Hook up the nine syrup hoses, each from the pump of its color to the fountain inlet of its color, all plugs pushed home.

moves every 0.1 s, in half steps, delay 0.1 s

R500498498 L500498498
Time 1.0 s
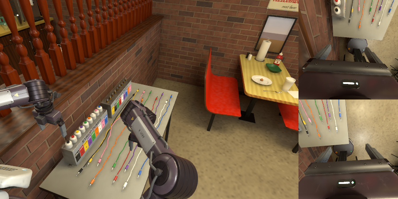C537 R499677388500600500595500469110e515601313 L393666405500600500595500469110e342597349

R499494496 L499494496
R499484496e499486504 L499484496e505484503
R499468496e499470506 L501468496e505468505
R500456498e497460506 L501454496e507458505
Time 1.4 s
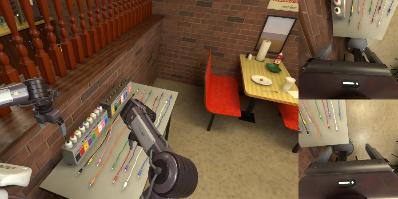C537 R499674388500600500595500469110e515599313 L393663405500600500595500469110e342595349

R501448496e493456505 L499446496e510454501
R502450498e495458505 L500450498e508456503
R500456498e497460506 L500456498e507458505
R500458498e497460506 L500458498e507458505
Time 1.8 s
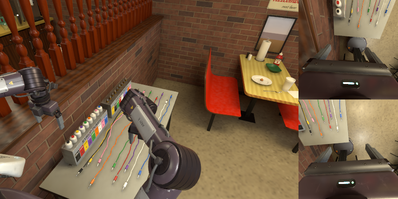C537 R499664388500600500595500468110e515590313 L393652405500600500595500469110e342586349

R500458498e497460506 L500458498e506458503
R499460496e499462506 L502460498e505460505
R499460496e499462506 L501460496e505460505
R501464496e499462506 L499462496e503462506
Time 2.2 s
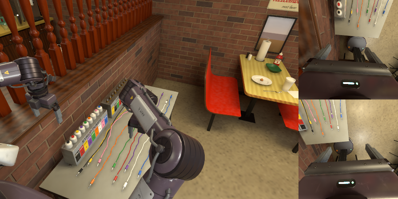C537 R499655388500600500595500469110e515581313 L393643405500600500595500469110e342576349

R501472496e501466508 L499472496e499466508
R500486498
hold
L500498498
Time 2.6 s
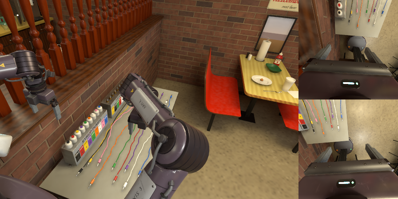C537 R499650388500600500595500469110e515574313 L393639405500600500595500468110e341570349

hold
hold
hold
B500498502
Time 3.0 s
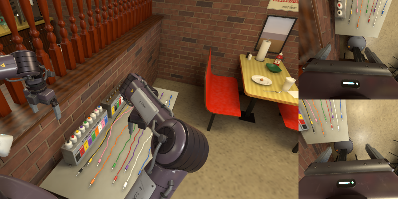C537 R499650388500600500595500469110e515574313 L393639405500600500595500469110e342570349

B500494506
B500488511
B500483516
B500478521
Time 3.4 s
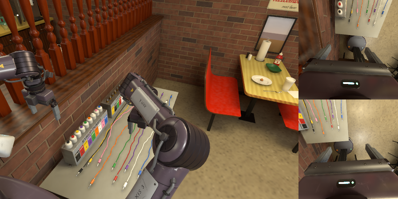C537 R499650389500600500596500471110e517574314 L393639404500600500596500471110e343570347

B501474525
B501469529
B501465534
B501461538
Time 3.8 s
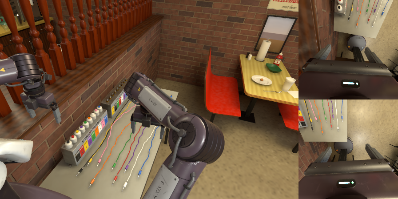C537 R502650392500600500598500479110e525574318 L395639398500600500598500479110e349570338

R502500496 B502458541
B502454545
B502450548
B502447551
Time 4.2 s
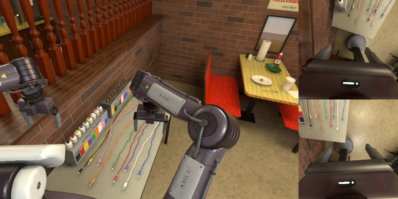C537 R505650397500600500600500492110e537574327 L398639389500600500600500492110e360570324

B503444554
B503441557
B503439559
B504438560
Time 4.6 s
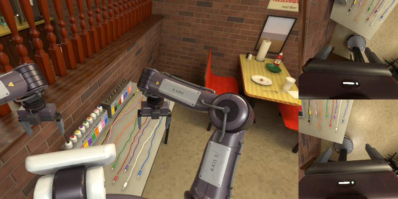C537 R509650404500600500600500509110e552574340 L405639378500600500600500509110e378570308

B504436561
B504435563
B504434564
B504434564
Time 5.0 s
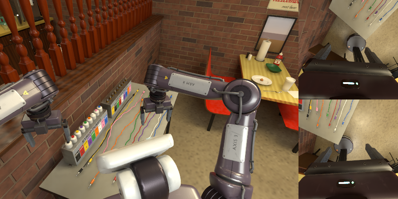C537 R511650413500600500596500528110e566574358 L415639367500600500596500528110e401570293

B503434564
B503435564
B504435563
B504435562
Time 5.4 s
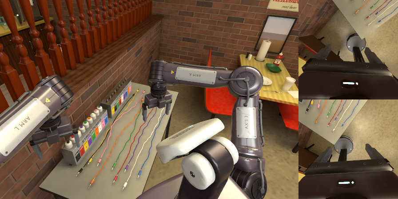C537 R512650422500600500589500546110e576574378 L426639358500600500589500546110e427570283

B504437561
B503439559
B503442556
B503444554
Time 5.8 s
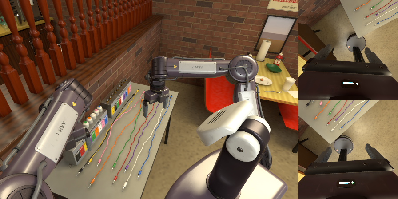C537 R511650431500600500579500562110e582574400 L439639352500600500579500562110e454570278

B503447552
B502449549
B502453546
B501457542
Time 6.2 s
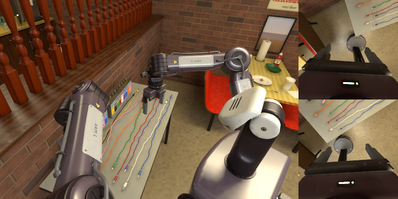C537 R509650438500600500568500573110e584574419 L450639349500600500568500573110e477570278

B501461538
B501465534
B501469530
B501473525
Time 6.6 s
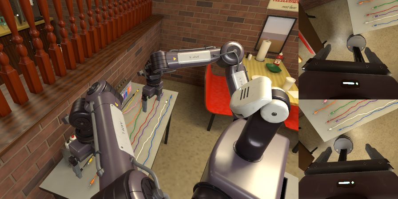C537 R507650443500600500559500581110e583574433 L458639347500600500559500581110e494570280

B500478521
B500483517
B500488512
B500493507
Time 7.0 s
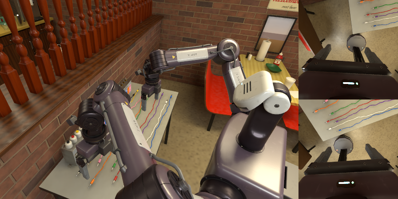C537 R506650445500600500554500584110e582574441 L463639347500600500554500584110e503570282

B500497503
B502496501
B506491502
B510485504
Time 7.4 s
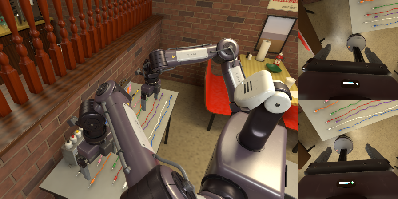C537 R505650445500600500553500585110e582574443 L463639347500600500553500585110e505570283

B514479505
B518473506
B522468507
B525463509
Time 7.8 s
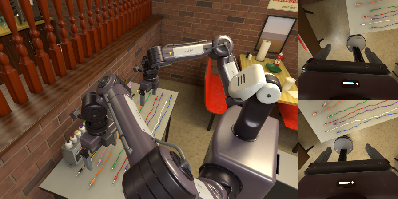C537 R503650457500600500552500585110e580574454 L463639357500600500552500585110e505570293

B527459510
B530456511
B532452512
B535449513
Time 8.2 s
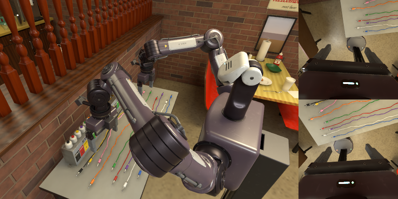C537 R498650476500600500549500587110e576574474 L461639375500600500549500587110e506570312

B537446513
B538444514
B539442514
B540441514
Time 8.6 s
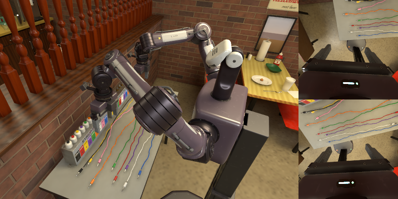C537 R492650502500600500545500589110e569574502 L459639400500600500546500589110e506570337

B540441514
B539442515
B539443515
B538444514
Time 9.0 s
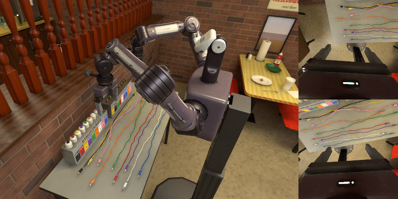C537 R484650529500600500541500591110e561574533 L455639425500600500542500591110e506570364

B537446513
B535449512
B532452512
B530456511
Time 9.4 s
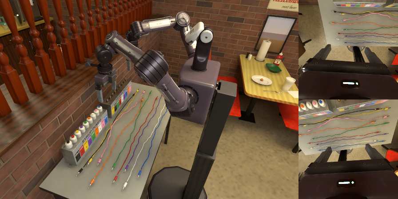C537 R475650553500600500538500593110e552574560 L451639449500600500538500593110e503570390

B527460510
B524464508
B520469508
B517474506
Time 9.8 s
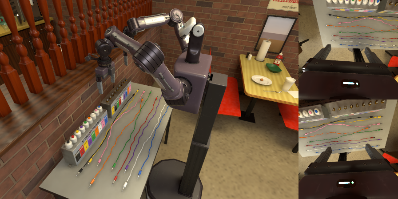C537 R468650570500600500535500594110e545574581 L447639465500600500535500594110e501570409

B514480505
B510485504
B506491502
hold
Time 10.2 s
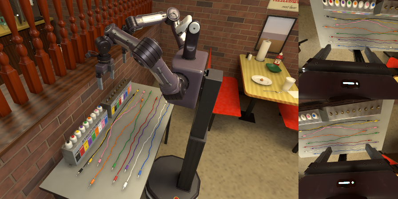C537 R465650578500600500534500594110e540574592 L445639473500600500534500594110e500570419

hold
hold
hold
hold
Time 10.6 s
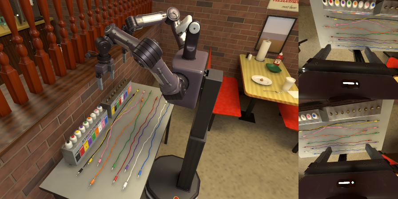C537 R465650578500600500534500594110e540574592 L445639472500600500534500594110e500570419

hold
hold
hold
hold
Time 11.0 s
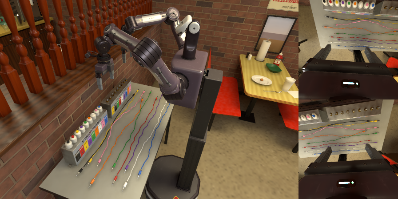C537 R464650578500600500534500594110e540574592 L445639473500600500534500594110e500570420

hold
L502500498
L499504496
L495508493502502502500
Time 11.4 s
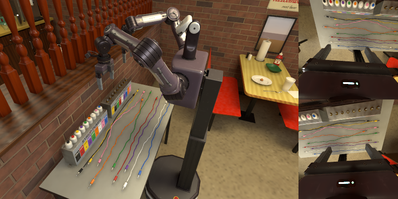C537 R465650578500600500534500594110e540574592 L445639472500600500534500594110e500570420

L489514486504502501500
L486520478504502501500
L483528472507502503500
L481536471509504505500
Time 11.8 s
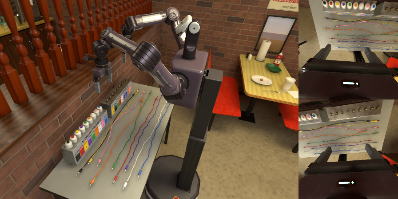C537 R464650578500600500534500594110e540574592 L442643469499600503535497594110e499572416

L478544467509504505500
L478550465509504505500
L480560467511504506500
L481568469513504506500
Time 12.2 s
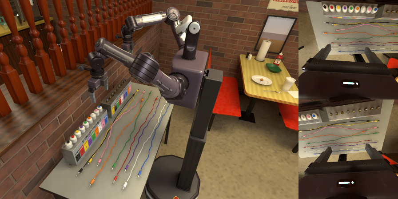C537 R464650578500600500534500594110e540574592 L436654462496599510538492592110e498579407

L483576472515504508500
L490582477517502507500
L495588483520502509500
L501592492520502509500
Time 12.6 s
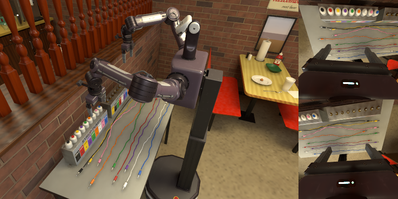C537 R464650578500600500534500594110e540574592 L432671456492597523541482589110e497593395

L506596501520500511500
L507598507520500513500
L508600513517502517500
L510602513514504522500
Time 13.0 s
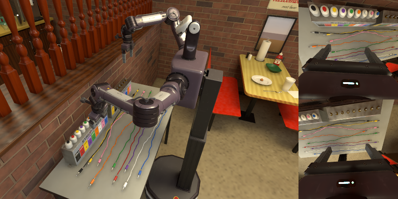C537 R464650578500600500534500594110e540574592 L432694456484591538544472585110e500612384

L514604514510504525500
L521602517506502525500e532592487
L530598521502498522500e536590494
L537592526499496520500e540592499
